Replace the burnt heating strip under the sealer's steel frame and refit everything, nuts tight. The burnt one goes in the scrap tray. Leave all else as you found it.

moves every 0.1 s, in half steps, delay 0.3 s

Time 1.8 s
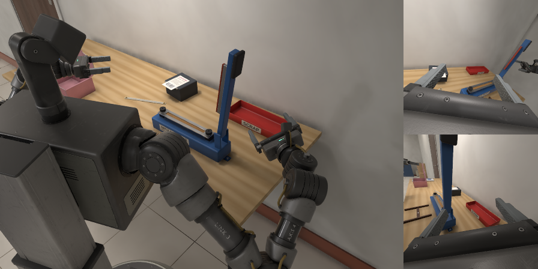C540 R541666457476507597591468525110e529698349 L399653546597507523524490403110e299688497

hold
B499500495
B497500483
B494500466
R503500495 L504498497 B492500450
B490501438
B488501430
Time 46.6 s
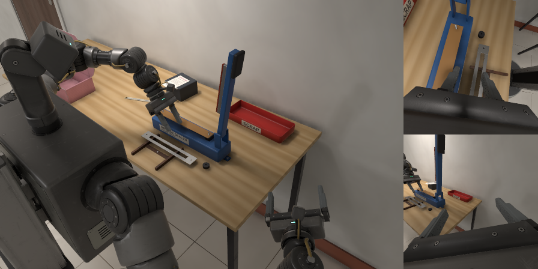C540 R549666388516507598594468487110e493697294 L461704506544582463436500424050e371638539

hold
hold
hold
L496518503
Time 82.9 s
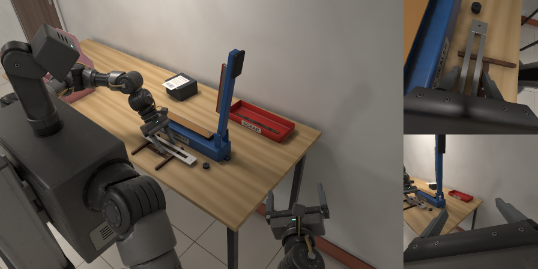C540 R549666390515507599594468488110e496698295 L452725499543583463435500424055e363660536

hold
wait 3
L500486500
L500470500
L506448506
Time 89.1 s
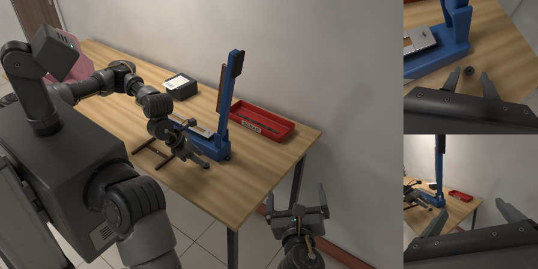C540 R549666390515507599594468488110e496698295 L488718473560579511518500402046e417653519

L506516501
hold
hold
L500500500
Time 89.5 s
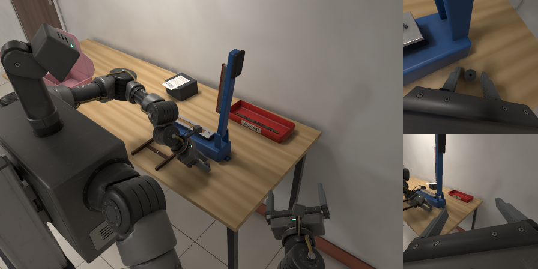C540 R549666390515507599594468488110e495698295 L491726473560579511518500402046e415660518

L500500500500500500460
L500500500500500500460
L500498500500500500460
L500498500500500500460
hold
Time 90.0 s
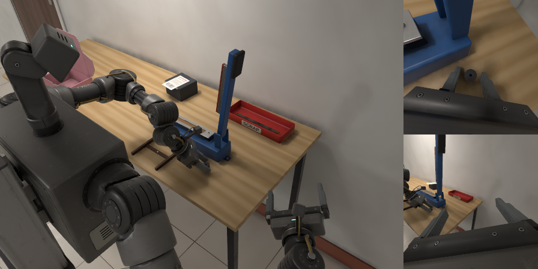C540 R549666390515507599594468488110e496698295 L491727473560579511518500402046e415661518

hold
L500500500
hold
hold
hold
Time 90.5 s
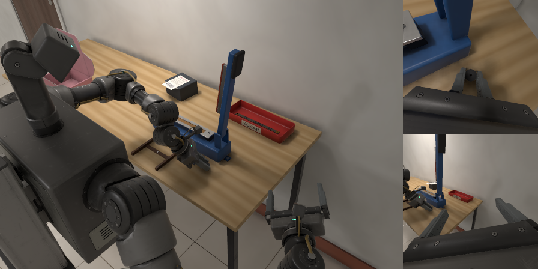C540 R549666390515507599594468488110e496698295 L492727473560579511518500402024e415661518

hold
L500488500
L498474499
L487452495
L474434497
L475410525e494404524
L487398561e470384538
L508408596
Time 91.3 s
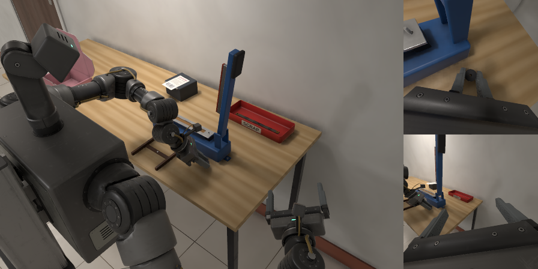C540 R549666390515507599594468488110e496698295 L491722473560579511518500402024e416658518

L526430610
L537466603
L537492582
L525512546
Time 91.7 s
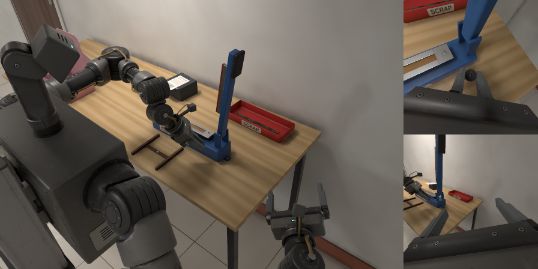C540 R549666390515507599594468488110e496698295 L488705482560579511518500402024e412640524

L511516517
L501512503
hold
L500500500
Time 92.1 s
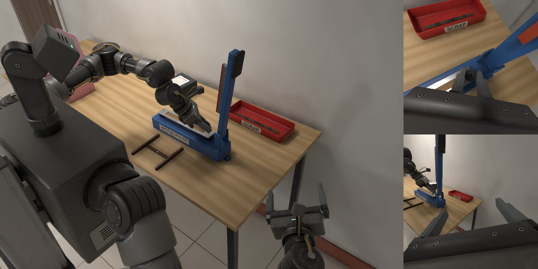C540 R549666390515507599594468488110e496698295 L495701498560580511517500402024e405639528

hold
hold
L499502497
hold
L498506499
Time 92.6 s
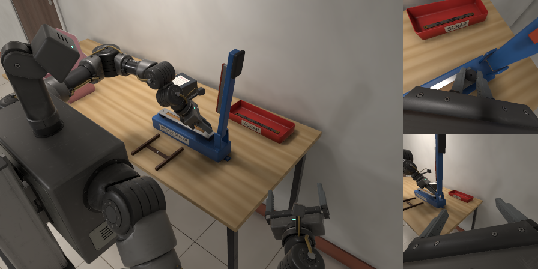C540 R549666390515507599594468488110e496698295 L495703499560579511518500402024e405641528

L500510500
L500512500
L500510500
hold
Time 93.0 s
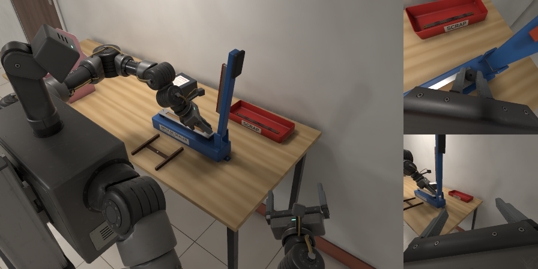C540 R549666390515507599594468488110e496698295 L495703498560579511518500402024e405641528

hold
L500500500500500500510
L500500500500500500505
hold
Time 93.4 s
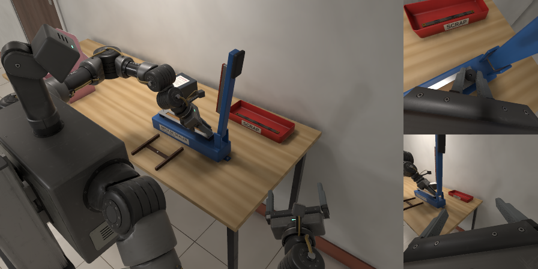C540 R549666390515507599594468488110e496698295 L495705498560579511518500402024e405643528

hold
hold
L506500497
L518500492
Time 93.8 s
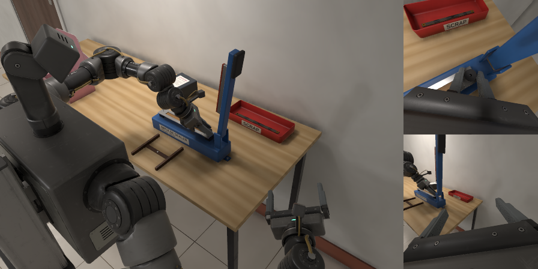C540 R549666390515507599594468488110e496698295 L495705498560579511518500402029e405643528

L523500499
L522498514
L494498515
L451500505
L439500487
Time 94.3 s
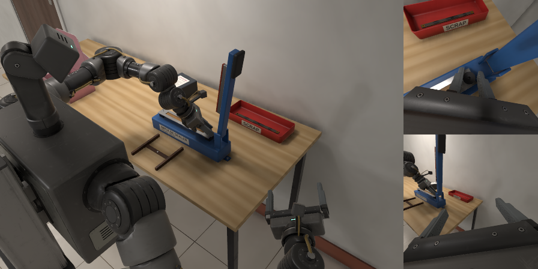C540 R549666390515507599594468488110e496698295 L497706498560579511518500402030e407643527

L461500476
L512500479
L558502491e545496477
L566500509e536494484
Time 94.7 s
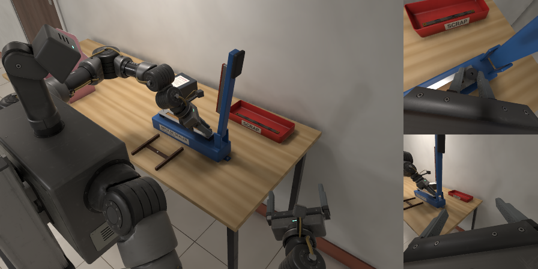C540 R550667390515507599594468488110e496698295 L494705499560579511517500402030e402643529

L538500523
L488498521
R498496499 L444496510
L436500487
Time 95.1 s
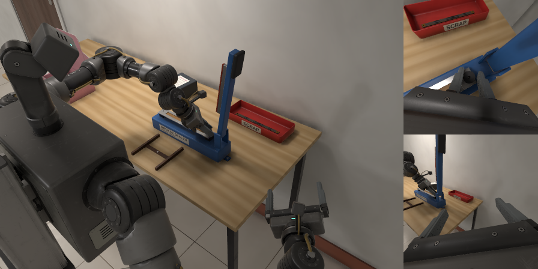C540 R549666391515507599594468488110e496698295 L498706498560579512519501402030e407642526

R496498503 L458502472
L510502474
L557502488
L566498509
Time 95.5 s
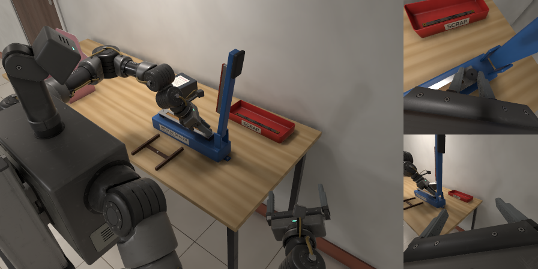C540 R550667390515507599594468488110e496699295 L494705499560579510517500401031e402642529

L539498524
R500500496 L490498522
L444500510
R496498503 L436500487
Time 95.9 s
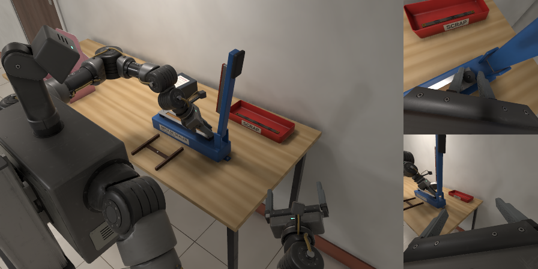C540 R549666391515507599594468488110e496699295 L498706498559580512519501402031e407642526

L459502471
L510502474
L557502488
L566498509
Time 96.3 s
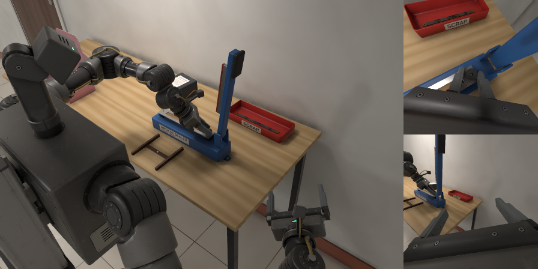C540 R550667389515507599594468488110e496699295 L494705499560579510517500401031e402643529

L539498524
R500500496 L490498522
L444498510
R496498503 L436500487e463494518
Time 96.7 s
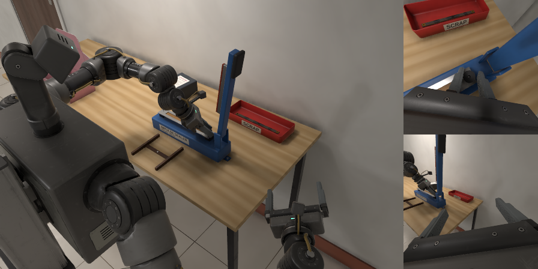C540 R549666391515507599594468488110e496699295 L496706498560579512519501402031e407643526

L461500471e495492502
L510500474e527492488
R502502501 L557502488
R504502497 L566502509
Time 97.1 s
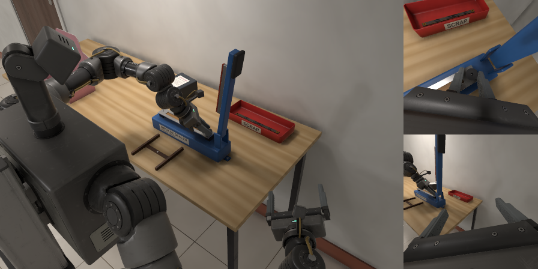C540 R550667389515507599594468488110e496698295 L494706499560579510517500401031e402643529

L541506525
L490504522
L443498512
L434500486
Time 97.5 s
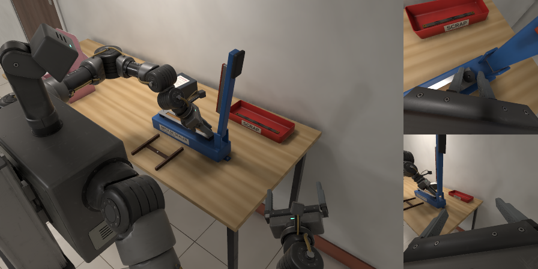C540 R549666391515507599594468488110e496698295 L498705498560579512519501402031e407642526

L459500471
R500498504 L512500475
L559500489
R504502497 L566498509
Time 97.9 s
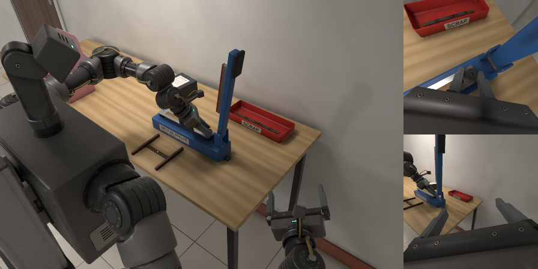C540 R549667389515507599594468488110e495698295 L493706499560579510517500402030e402643529

L539498524
L490498522
R497498498 L443498512
R496498503 L436500487
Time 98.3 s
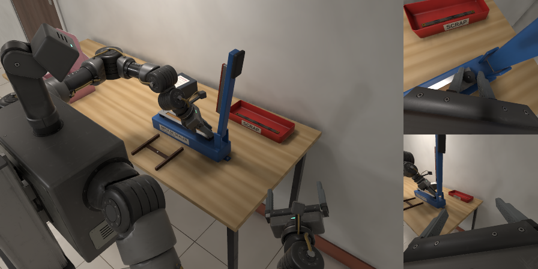C540 R549666391515507599594468488110e496698295 L496706498559579512519501402031e407643526

L461500471
L512500475
L560500487e549492477
L564502508
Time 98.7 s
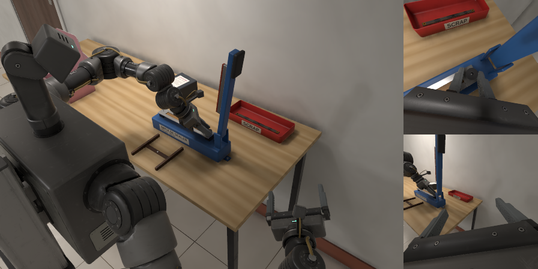C540 R549667389515507599594468488110e495698295 L493706499560579510517500402030e402643529

L539502524
R502500497 L492500523
L446500511
L434502486
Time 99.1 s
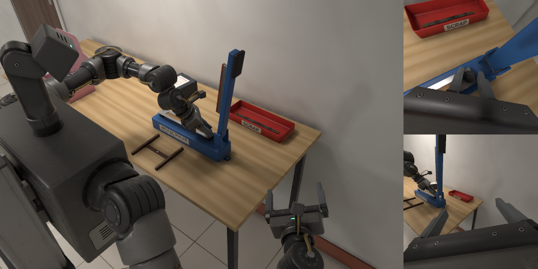C540 R549666391515507599594468488110e496698295 L497706498560579512519501402031e407642526

L452504471
R495496504 L504500472
R501500503 L555500487
R505504498 L566502509
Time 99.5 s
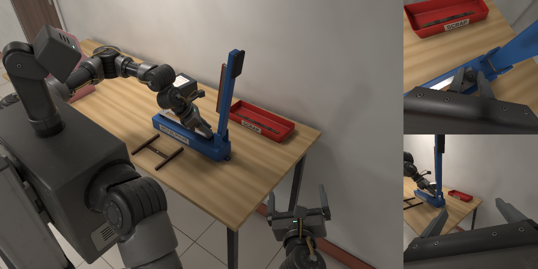C540 R550667389515507599594468488110e495698295 L494706499560579511518500402030e402643529

L539506524
L495502522
R497498496 L446500511
R496496500 L436500487
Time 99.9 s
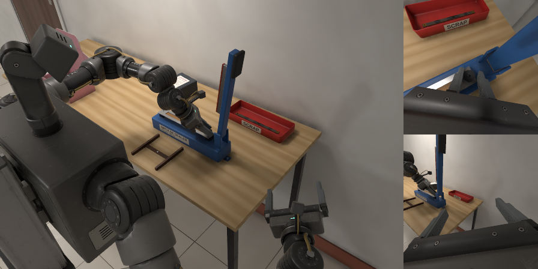C540 R549666391515507599594468488110e496698295 L497706498559579512519501402031e407642526

R495496502 L452500471
R496498507 L506500473
L557500488
R505504498 L569500511
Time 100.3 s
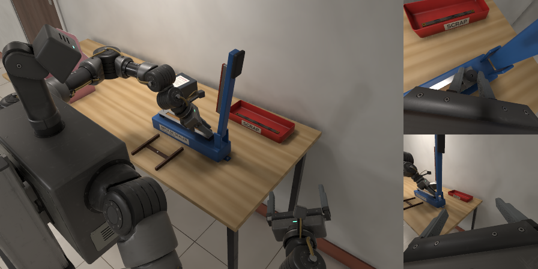C540 R550667389515507599594468488110e495698295 L495706499560579510517500402031e403643529

L560504531
R509506496 L503510524
L447500509e451498526
L432496483e463490521
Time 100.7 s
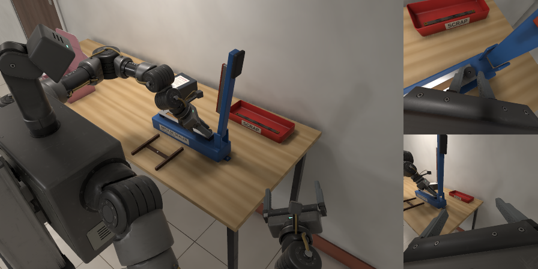C540 R548666391515507599594467488110e496698295 L494705497560579513520501402031e407642526

R494494503 L448500469e490490506
R498498508 L504500472e524496490
R504502505 L559500489
L565504511
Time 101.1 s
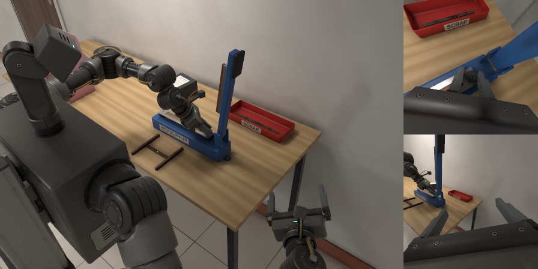C540 R550667389515507599594468488110e495698295 L494706499560579511518500402030e403643529

R505502496 L541506525
R503500495 L498502524
L447500509
L432502499
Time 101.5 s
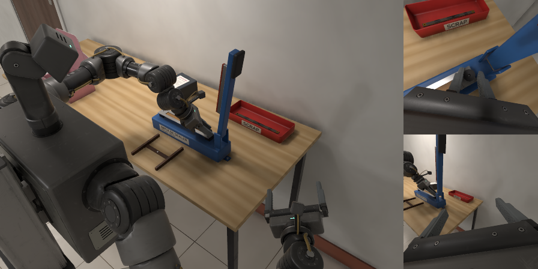C540 R549666391515507599594468488110e496698295 L497706498559580512519501402030e407642526

L446504502
R494498506 L473500508
L487500511
hold
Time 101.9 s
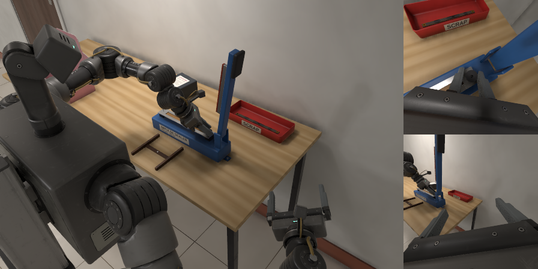C540 R550667389515507599594468488110e495698295 L494706499560579510517500402031e402643529

L502500505
R500500500 L508500486
L516500472
L526500478
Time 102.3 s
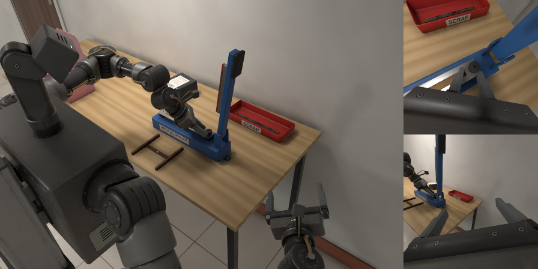C540 R549666390515507599594468488110e496698295 L490706499560579510517499401031e400643530

L533500498
R502500497 L534498505
L526500507498502499469
L510500503498502499500
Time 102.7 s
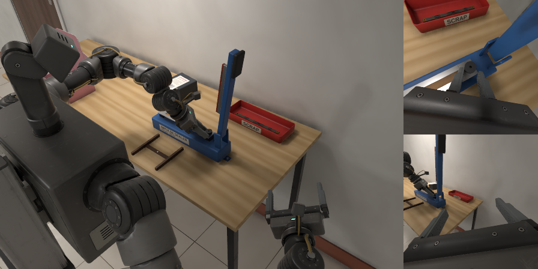C540 R549666391515507599594468488110e496698295 L491706497560580511518500402031e403642528

hold
R496498503 L498500499
L499500497500504500500
L500500496500518500500
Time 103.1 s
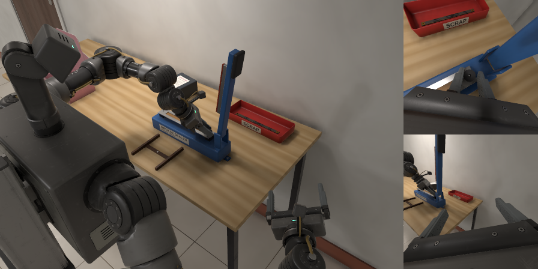C540 R550667390515507599594468488110e496698295 L495706498559580511518500402026e405643528

R500500500 L500500496498534499500
L500498496499544497500
L498498495498546499500
L498498495500546500500
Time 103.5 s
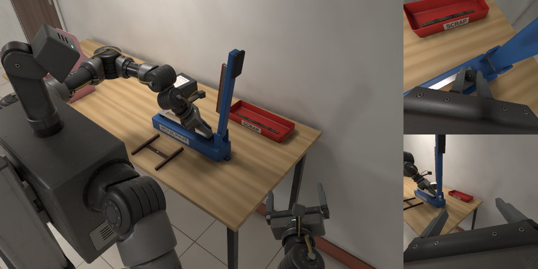C540 R549666390515507599594468488110e496698295 L495706498560580510515500401024e404643528

L498498495500546500500
L498498495500546500500
L500498496500546500500
L500498496500546500500
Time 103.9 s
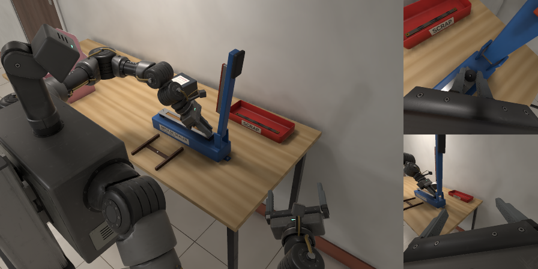C540 R549666390515507599594468488110e496698295 L495706498561579495492500400025e399644531

L500498496500542500500
L499498497500528500500
hold
hold
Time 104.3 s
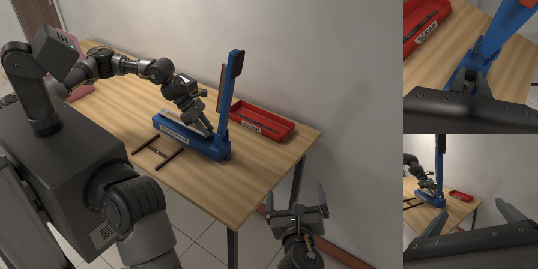C540 R549666390515507599594468488110e496698295 L495706498556579476461500408025e397644531

L498498499501502498515
hold
hold
L497500501500500500500
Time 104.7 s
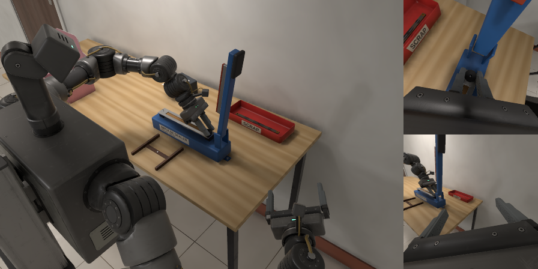C540 R549666390515507599594468488110e496698295 L495706497553580470451500413025e398643531

hold
L500492500
L500476500500500500506
L497452505500498500500e497460505
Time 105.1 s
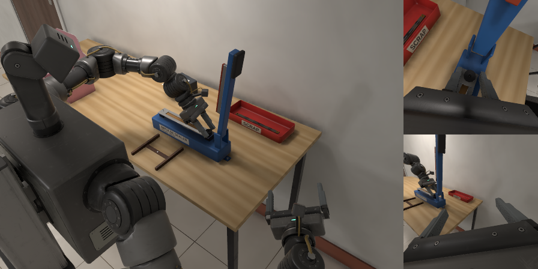C540 R549666390515507599594468488110e496698295 L495706497553579470450500413040e398643531

L488432514499494502500e485450510
L473412533499488502500
L455402553501482503500
L436406574502478501500
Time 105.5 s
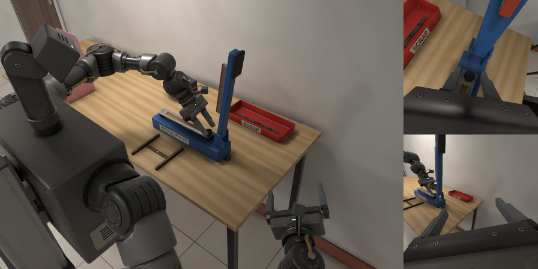C540 R549666390515507599594468488110e496698295 L495702497553579470451500413046e398640531

L423426590501474503500
L414456601499472502500
L409484607500470504500
L408512609501468503500
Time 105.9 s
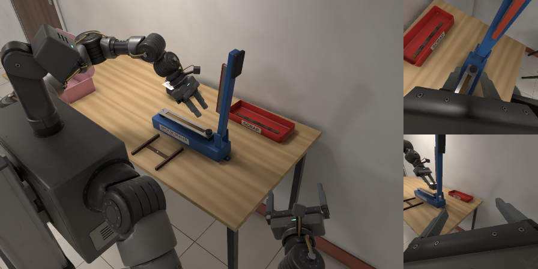C540 R549667390515507599594468488110e496698295 L487685506555580476460500408046e388629534

L410530605501468503500
L413552600501468503500e413526504
L416566598501470503500e422530500
L419582592501470503500e429538497
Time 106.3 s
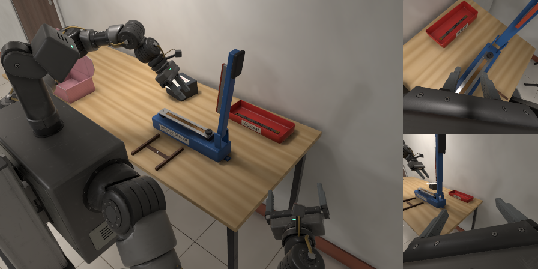C540 R549666390515507599594468488110e496698295 L471679526558581487479500402046e369626538

L425590586501472503500
L431600579501472503500
L441602570501476503500
L450596557501482503500
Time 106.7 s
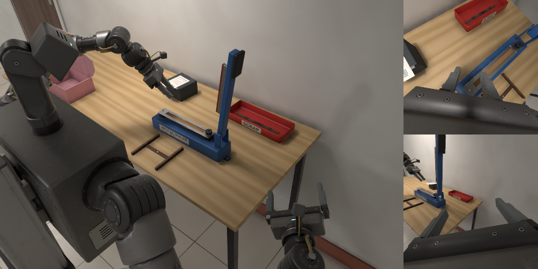C540 R549666390515507599594468488110e495698295 L455691545558582499499499400046e354632538

L462576543502488501500
L477546524
hold
L499502502500498500500
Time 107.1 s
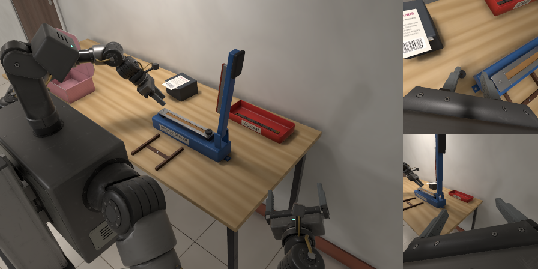C540 R549666390515507599594468488110e496698295 L443710559555583508515500401046e346642537

L502498501
hold
L502504501
L507520499
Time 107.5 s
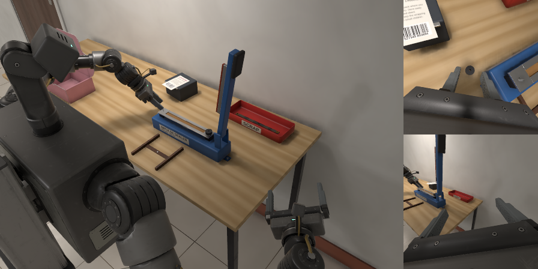C540 R549666390515507599594468488110e495698295 L440716562555583510517500402046e344645537

L514540499
L521552500
L520550502
L512534502
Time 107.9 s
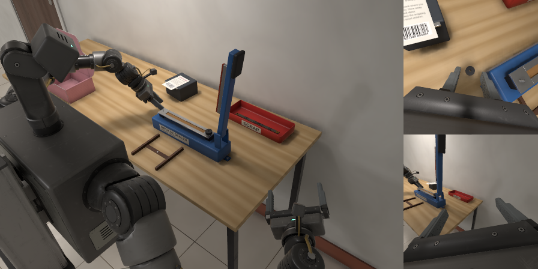C540 R549666390515507599594468488110e495698295 L440717562555583510518500402046e345645537

L504516500
L501504498500500500460
L501502498500500500460
L500502500500500500460
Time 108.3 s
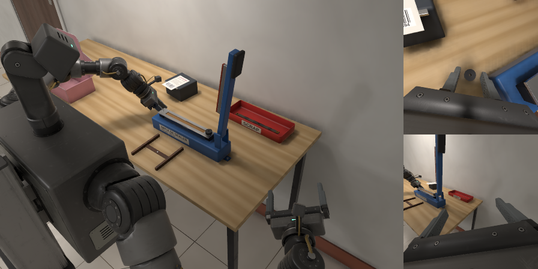C540 R549666390515507599594468488110e495698295 L444726563555583510518500402046e349650537

L500500500500500500472
hold
hold
hold
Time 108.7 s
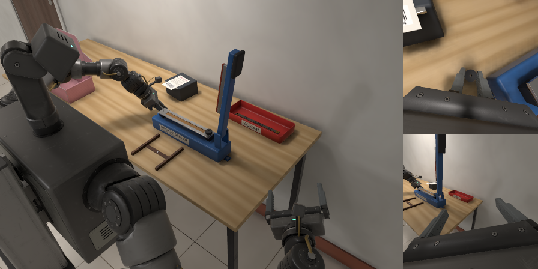C540 R549666390515507599594468488110e495698295 L444727562555583510518500402026e350650537

hold
L500488500
L502474501
L517450507500490500500
L533432507500480500500e526464507
L540412486500464500500e530456508
